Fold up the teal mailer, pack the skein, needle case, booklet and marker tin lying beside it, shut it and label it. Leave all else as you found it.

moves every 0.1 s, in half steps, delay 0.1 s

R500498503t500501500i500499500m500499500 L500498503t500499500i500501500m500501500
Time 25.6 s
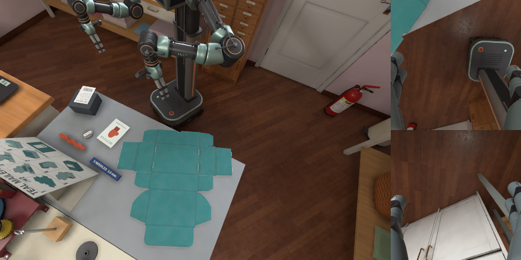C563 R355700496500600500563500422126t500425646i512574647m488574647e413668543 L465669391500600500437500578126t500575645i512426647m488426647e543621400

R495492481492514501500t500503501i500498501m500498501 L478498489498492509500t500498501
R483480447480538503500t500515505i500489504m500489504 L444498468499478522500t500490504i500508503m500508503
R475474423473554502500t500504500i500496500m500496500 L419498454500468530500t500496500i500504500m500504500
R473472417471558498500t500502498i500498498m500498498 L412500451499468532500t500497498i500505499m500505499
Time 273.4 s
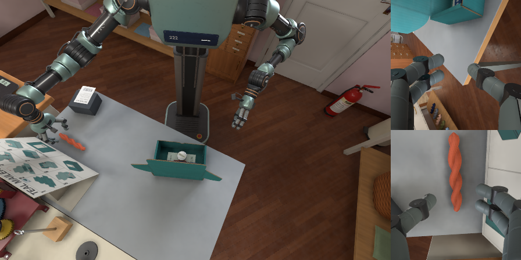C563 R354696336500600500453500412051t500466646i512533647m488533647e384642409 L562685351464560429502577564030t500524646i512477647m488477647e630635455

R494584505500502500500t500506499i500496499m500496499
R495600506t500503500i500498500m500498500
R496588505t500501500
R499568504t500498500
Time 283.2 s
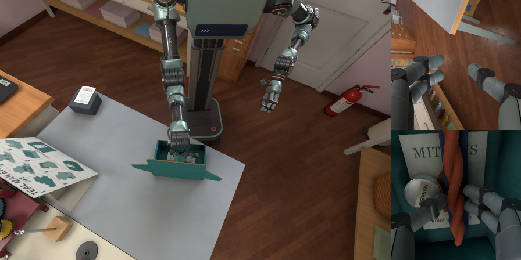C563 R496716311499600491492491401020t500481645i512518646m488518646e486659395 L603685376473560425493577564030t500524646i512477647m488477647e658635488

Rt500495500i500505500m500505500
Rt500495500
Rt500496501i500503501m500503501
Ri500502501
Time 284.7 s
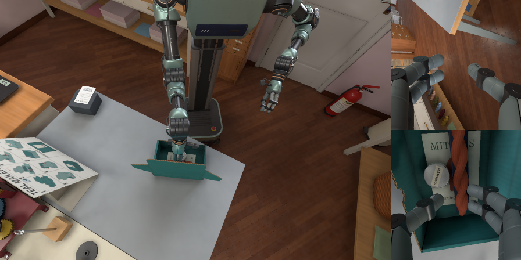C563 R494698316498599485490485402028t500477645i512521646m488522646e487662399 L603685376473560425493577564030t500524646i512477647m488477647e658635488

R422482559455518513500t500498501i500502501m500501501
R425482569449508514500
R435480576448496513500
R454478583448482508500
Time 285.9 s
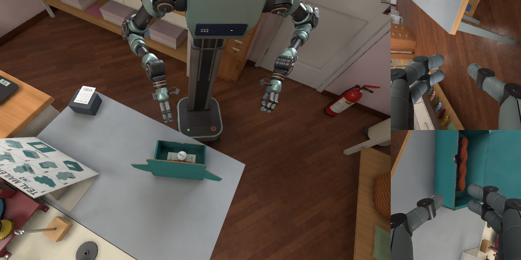C563 R482686358529563428506424436030t500476646i512523647m488523647e427656468 L603685376473560425494577564030t500524646i512477647m488477647e658636488

R515494529502482487500
R506498509501492496500
R502498501
hold
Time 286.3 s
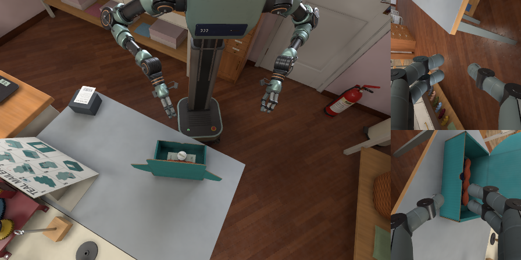C563 R485685363542561432507424436030t500476646i512523647m488523647e411639463 L603685376473560425494577564030t500524646i512477647m488477647e658636488

hold
B501499499
B504490491
B510476478
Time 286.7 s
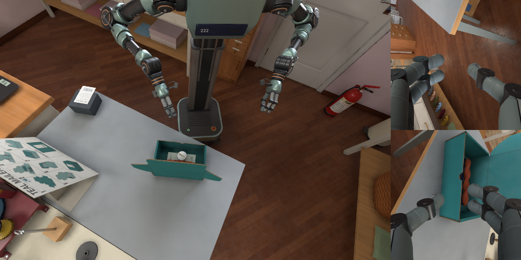C563 R484685363541561432507423436030t500476646i512523647m488523647e410638463 L603685376473560425494577564030t500524646i512477647m488477647e658636488

B516461465
B520454459
B520451457
B517458462
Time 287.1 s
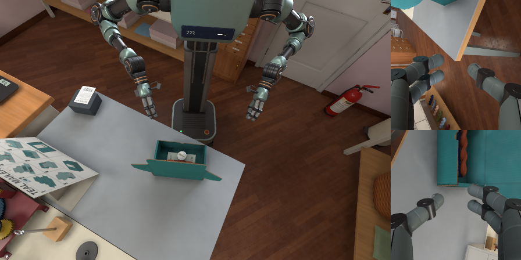C563 R458685360534561428500424436030t500476646i512523647m488523647e397638467 L577685361465560428500577564030t500524646i512477647m488477647e645636470

B513469472
B507485485
hold
hold
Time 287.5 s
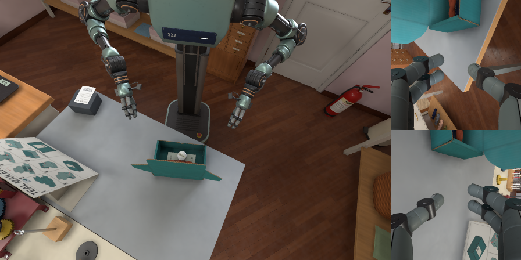C563 R438685360529561426496424436030t500476646i512523647m488523647e384638472 L557685352461561431505577564030t500524646i512477647m488477647e632635453

hold
hold
hold
hold
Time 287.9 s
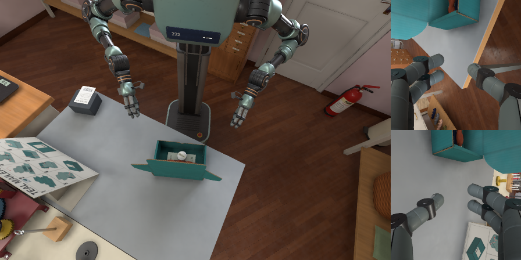C563 R441685361529561426496423436030t500476646i512523647m488523647e385638472 L560685353460560431505577564030t500524646i512477647m488477647e633636454

hold
hold
R477482467506518505500 L523494470505488494500
R451466433515534506500 L541488436511476488500
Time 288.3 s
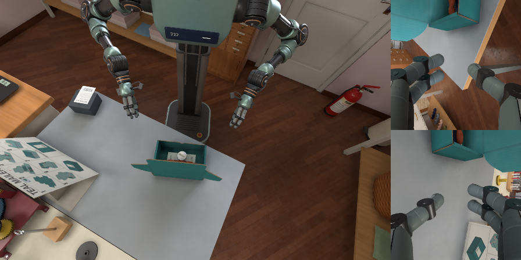C563 R440685360528561426496424435030t500476646i512523647m488523647e384638472 L560685352461561431505576564030t500524646i512477647m488477647e632636453

R444456415520540503500 L543484420516472489500
R448456413525542497500 L543484417519472492500
R461454415527536488500 L538484421521474499500
R474452418526530479500 L531482426525478504500
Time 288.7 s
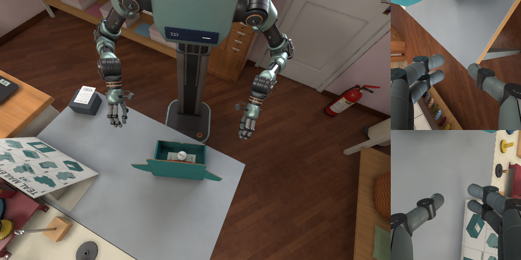C563 R428676342507573432475435428030t500476646i512523647m488523647e395657456 L569682335480571433496568573030t500524646i512477647m488477647e623651444

R490450417527524471500 L519480422528482513500
R505446411529518462500 L508478413529488522500
R522444409527506455500 L494478412530496530500
R538446413522494451500 L479478416527506538500
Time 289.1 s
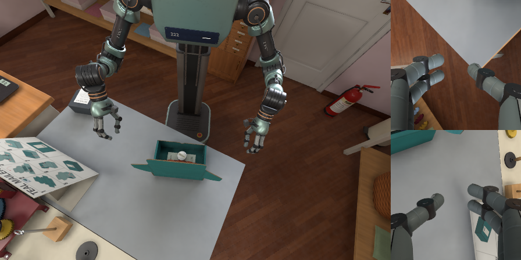C563 R427666324517583447451460422030t500476646i512523647m488523647e407664424 L573679318477581447480550584030t500524646i512477647m488477647e611661422

R550450420519484452500 L466480422521514541500
R558452426515476451500 L459480429516520542500
R564454433512468451500 L453482437510524540500
R563458440509464454500 L452486444505526539500
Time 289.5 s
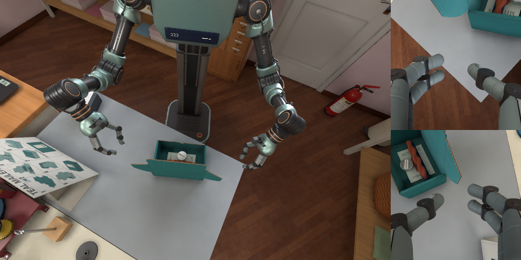C563 R439656307553577463454489412030t500476646i512523647m488523647e414655398 L564675301447577464479529593030t500524646i512477647m488477647e601659399

R562462452505462461500 L453488452504528538500
R556468462501462466500 L457490460501528536500
R556476472500466470500 L455494466498526529500
R565492481500472477500 L447508474497520520500
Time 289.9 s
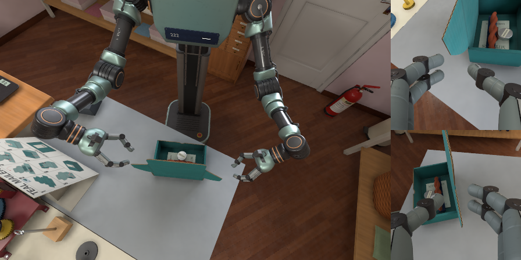C563 R453648297580558485480503402030t500476646i512523647m488523647e421642381 L554672291423560479492523597030t500524646i512477647m488477647e592653383

R565504487499478484500 L443516482499512514500
R539506495499488492500 L466512492500506507500
R512500501
hold
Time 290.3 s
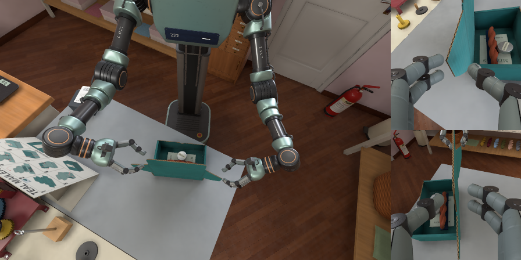C563 R464648294587550496494504400030t500476646i512523647m488523647e428634374 L545675288416552486498523597030t500524646i512477647m488477647e585648376

hold
hold
hold
R499500502 L500500500
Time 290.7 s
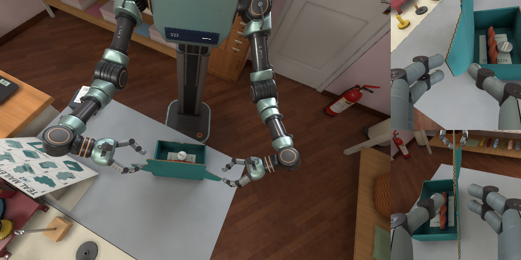C563 R463648294587550496493504400030t500476646i512523647m488523647e428634374 L545675288416553486498523597030t500524646i512477647m488477647e585648376

hold
L500498503
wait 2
R510504503t500502500i500497500m500497500 L490504500t500497500i500502500m500502500
R522512504t500505500i500494500m500494500 L478510499t500494500i500505500m500506500
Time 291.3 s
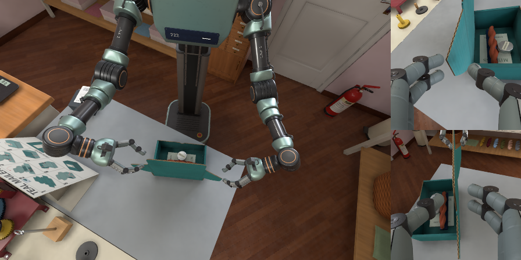C563 R463648294587550496493504400030t500476646i512523647m488523647e428634374 L545675288416553486498523597030t500524646i512477647m488477647e585648375

R528514503t500505500 L473512499t500494500i500505500
R526514505t500505500i500494500m500494500 L472512501t500494500i500505500m500506500
R526512505500502500500t500505500i500494500m500494500 L473512499t500494500i500505500m500506500
R525512504t500505500i500494500m500494500 L474510501t500494500i500505500m500506500
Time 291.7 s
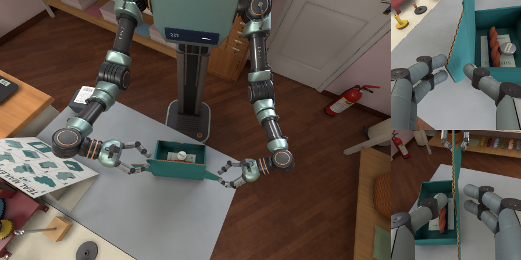C563 R468652294587550496493504400019t500481645i512517647m488517647e431636374 L540678287416553486498523597018t500518646i512482647m488483647e581649375

R515506504t500505500i500494500m500494500 L484504501t500494500i500505500m500506500
R505502504t500505500i500494499m500494499 L495502504t500494500i500506500m500506500
Rt500505500i500494499m500494499 L500500503t500494500i500506500m500506500
Rt500505500i500494500m500494500 Lt500497500i500506500m500506500
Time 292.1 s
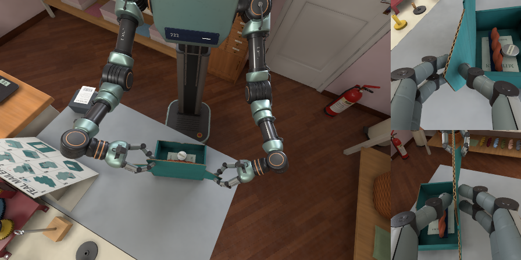C563 R472654294587550495492504400006t500487646i512510647m488510647e433638375 L537680287416553486498523597005t500511646i512488647m488490647e579649375

Rt500505500 Lt500500499i500506500m500501499
Rt500503499i500498499m500498499 Lt500494497i500503498m500505497
Rt500509495i500494496m500493496 Lt500487494i500507496m500509495
Rt500515492i500489494m500489494 Lt500481491i500511494m500514494
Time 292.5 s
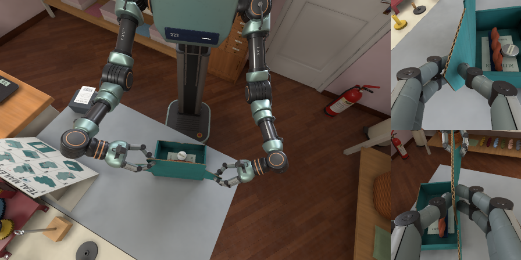C563 R472654294587550495492504400000t500490646i512507647m488507648e433638375 L537680287416553486498523597001t500510646i512492647m488491647e579649375

R500498503t500516491i500488493m500487493 Lt500481491i500512494m500514494
Rt500516492i500487494m500487494 Li500513494
Lt500483491
Lm500515494
R499496504
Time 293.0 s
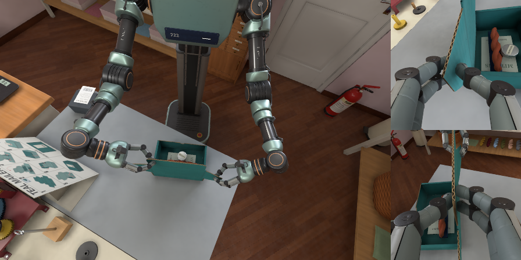C563 R472654294586550495492504400000t500492645i512506646m488506646e433638375 L536680287416553486498523597000t500507645i512491647m488492647e579649375

R501496506
hold
R499496504
R499496504
hold
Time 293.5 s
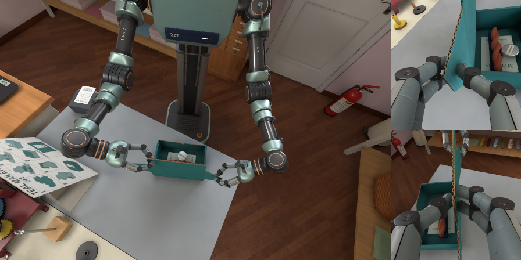C563 R472654294586550495492504400000t500492645i512506646m488506646e433638375 L537680287416553486498523597000t500507645i512491647m488492647e579649375

R499496504497500500500
R499498512480500503500
R499498522458500503500
R500500530443498502500
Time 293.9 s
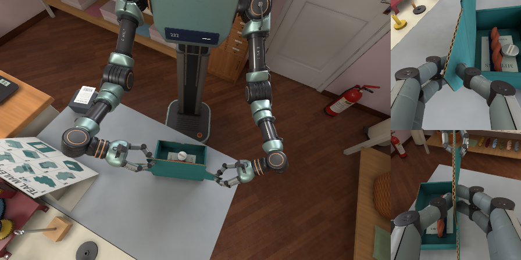C563 R472654295586550492492498400000t500492645i512506646m488506646e433641377 L537680287416553486498523597000t500507645i512492647m488492647e579649375

R500500533439498504500
R500502530436498504500
R501504526436500504500i500484492m500490495
R499508524439500504500
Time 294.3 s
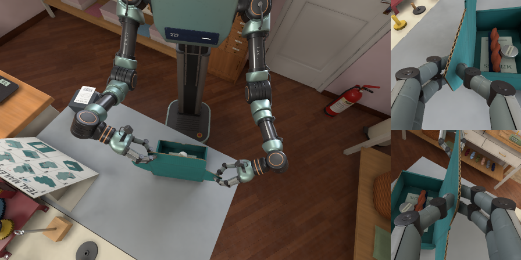C563 R472654300585545472494456410000t500492645i512509647m488504646e431656391 L536680287416553486499523597000t500507645i512492646m488492647e579649375

R501514526436500504500i500481491m500492496
R501518526436498504500
R499522524436498504500i500482492m500493496
R499528522436500504500i500481491
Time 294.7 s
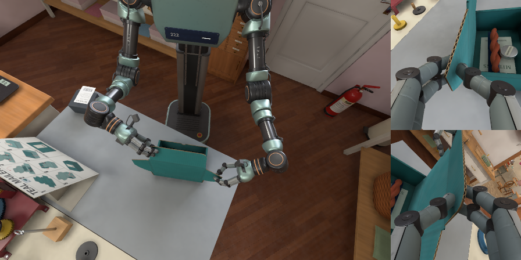C563 R473656305583531455495422438000t500492645i512511648m488503645e430666406 L536680287416553486499523597000t500507645i512493646m488492647e579649375

R498532519438500506500i500479491
R498538516438500506500t500514493i500477489
R496542512436500504500
R497546508436500504500
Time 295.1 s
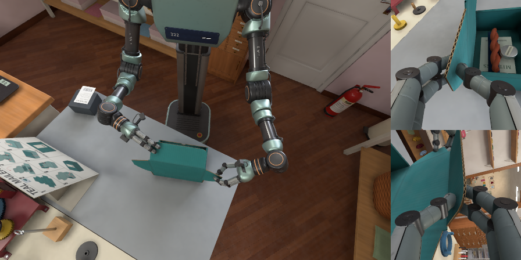C563 R473660309583510445498402479000t500493645i512511648m488505646e430671418 L536680287416553486498523597000t500507645i512492646m488492647e579649375

R496546502438502506500
R495546496438502506500
R496542492439500504500i500481490m500489495
R494540488438500506500
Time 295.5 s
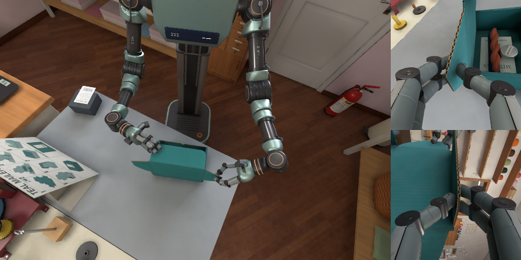C563 R473668309583488445502403524000t500493645i512508647m488506646e433673421 L536680287416553486498523597000t500507645i512492646m488492647e579649375

R496534485439500504500
R496524489458500503500
R496512495480500503500t500513493i500484492
R498500506510500500500t500506497i500492497m500494498
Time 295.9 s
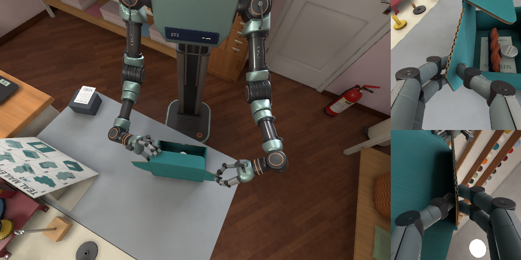C563 R473674307583469454504421561000t500493645i512508647m488507646e435669409 L536680287416553486498523597000t500507645i512492646m488492647e579649375

R498488519537500498500t500499500i500501500m500499500
R494478528554498498500t500499500m500501500
R487472528562496497500t500498500i500502500m500502500 Lt500484492m500515492
R477472523565496497500t500500499i500499499m500500499
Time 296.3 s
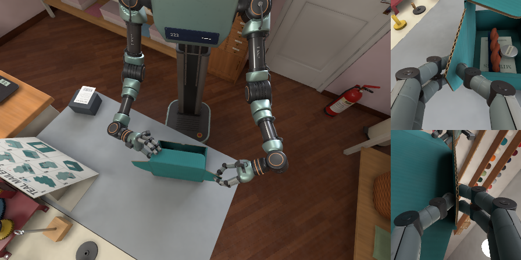C563 R473672310583478449504411545001t500491645i512510647m488508647e434672418 L536680287416553486499523597000t500507645i512492646m488492647e579649375

R471468521566494495500t500498500i500501499m500502499
R467464520565494494500t500494500i500505499m500506499
R465460519564494496500t500487501i500513499m500513500
R463468512565494494500m500511500
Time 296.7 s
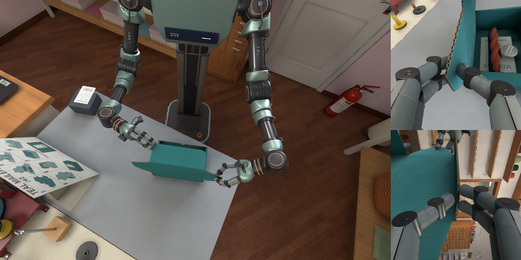C563 R467666314585500447500400499006t500488645i512513647m488511646e425672424 L536680287416553486498523597000t500507645i512492646m488493647e579649375

R462488494568500494500i500507500
R461508478569506492500t500497500i500502500m500503500
R461514473568510494500i500499500
R457516475569514495500t500499500i500500501
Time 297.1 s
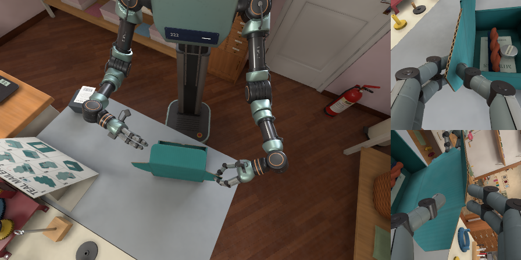C563 R459664313586521453496412453028t500478646i512523646m488522646e416667419 L537680287416553486498523597000t500507645i512492646m488493647e579649375

R457516477566518495500t500499500
R457516477566522495500
R457514480564526496500i500500499
R464518478560528498500i500500499
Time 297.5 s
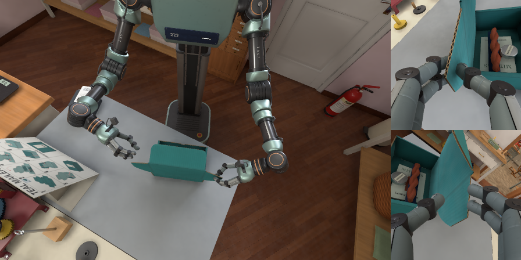C563 R450668308581540458484445418029t500477646i512523647m488522646e413662410 L537680287416553486498523597000t500507645i512492646m488493647e579649375

R485526476548524499500
R506526479534516498500
R508514489516508499500
R504502498504504501500
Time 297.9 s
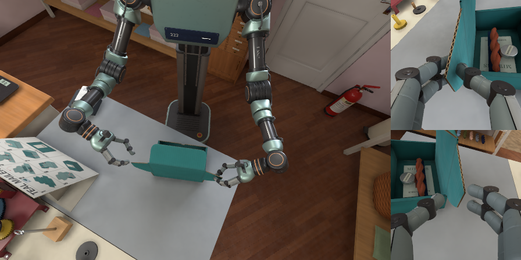C563 R445674303576553461469477408029t500476646i512523646m488522646e415659402 L537680287416553486498523597000t500507645i512492646m488493647e579649375

R500498503
hold
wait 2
R502498501
R503498500
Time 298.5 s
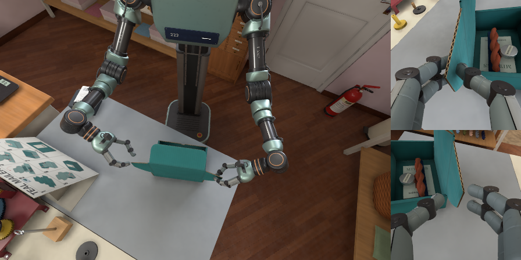C563 R446674302575554461468479408029t500476646i512523646m488522646e416659402 L537680287416553486498523597000t500507645i512492646m488493647e579649375

hold
Li500513493m500514494
hold
Rt500503500i500498500m500498500
R508504499t500505500i500496500m500496500
R516510495501502498500t500505500i500496500m500496500
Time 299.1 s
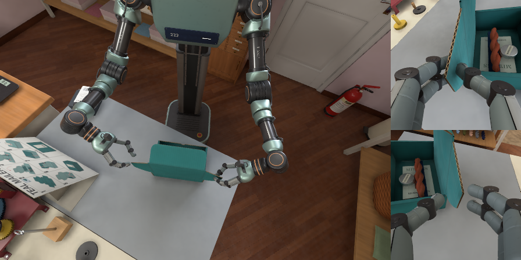C563 R446674302575554461468479408028t500477645i512523646m488522646e416659402 L537680287416553486498523597000t500507645i512492646m488493647e579649375

R522514491t500505500i500496500m500496500
R520514490502504501500t500505500i500496500m500496500
R523514490502504501500t500505500i500496500m500496500
R522514491500504500500t500505500i500496500m500496500
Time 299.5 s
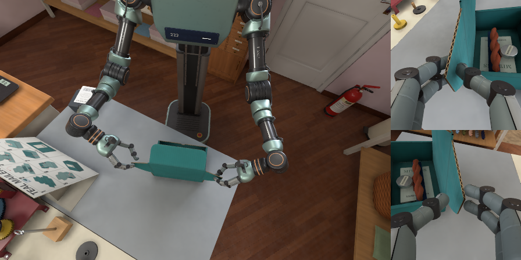C563 R450677300575554461466480408017t500483645i512518646m488517646e420659400 L537680287416553486498523597000t500507645i512492646m488493647e579649375

R514510495t500505500i500496500m500496500
Rt500505500i500496500m500496500
Rt500505500i500496500m500496500
Rt500505500i500496500m500496500
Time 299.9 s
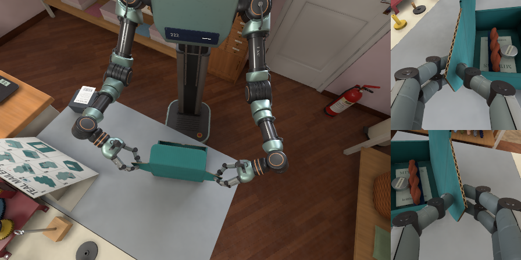C563 R453680298574554460465480409006t500490646i512513646m488512646e423660400 L537680287416553486498523597000t500507645i512492646m488493647e579649375

Rt500504500i500496500m500496500
Rt500500499i500495500m500501500
Rt500506497i500497498m500496498
Rt500512494i500493496m500491496
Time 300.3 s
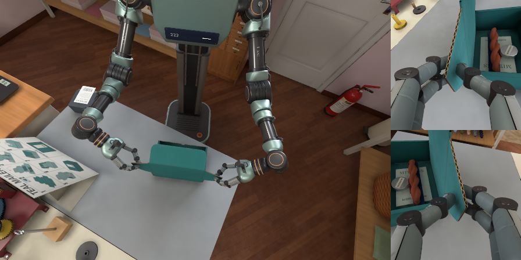C563 R453680298574554459464480409002t500491646i512510647m488510647e423660400 L537680287416553486498523597000t500507645i512492646m488493647e579649375

Rt500518491i500489495m500487495
Ri500488495m500488495
R499498502
hold
R501498506503506500500 L501498506500494500500
R503498512506516499500 L500498513503482500500
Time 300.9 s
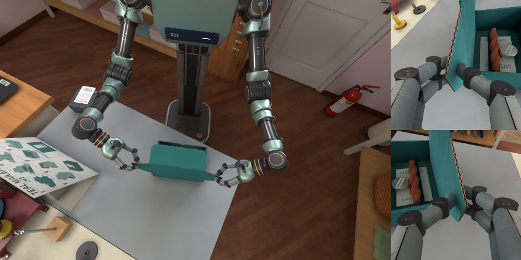C563 R453680298574554459464480409000t500494645i512509646m488509646e423660400 L537680287416553486498523597000t500507645i512492646m488493647e579649375

R506498522510526497500 L500496523507470500500
R508496526511528496500 L501496528510466500500
R509498524511530496500 L498496529510466500500
R511498521511530496500m500487494 L495496526510466503500
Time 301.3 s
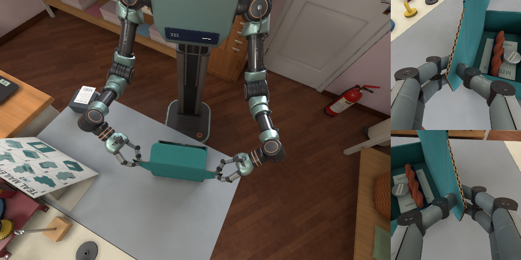C563 R454680302567556451448487415000t500494645i512509646m488510646e423665407 L537680290421555472478518596000t500507645i512492646m488492647e581658384

R514498521509528494500 L492498527512468504500
R517498521509528492500 L489498527514468505500
R520500520510528490500 L485498526512468507500
R521500519510528490500 L482498527514468508500
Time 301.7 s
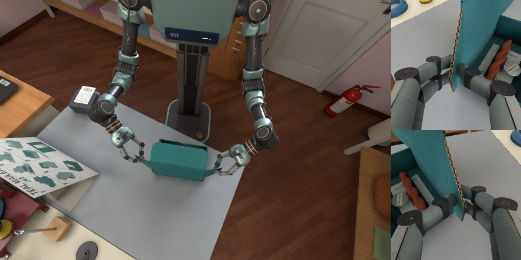C563 R456680305558557441431495428000t500495645i512508646m488511646e426669415 L536680295429557459455509589000t500507645i512492646m488492647e582665396

R524500515510528487500 L482498524514470508500
R524502511509526484500 L480500520513470512500
R526502509508526483500 L477500517512470514500
R526502509508526483500 L475500516512470514500
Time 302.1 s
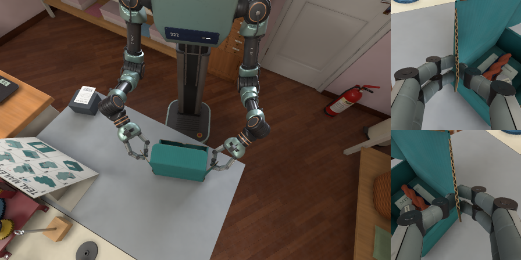C563 R459680308550556434418506443000t500495645i512508646m488510646e433673421 L533680300435556448436497577000t500507646i512492645m488493646e578670404

R525502507509526484500 L476502515514472515500
R523504503509524484500 L476502512512474517500
R526504499509522482500 L474502511514474518500
R526504499510520480500 L474502508515474519500i500511496m500512495
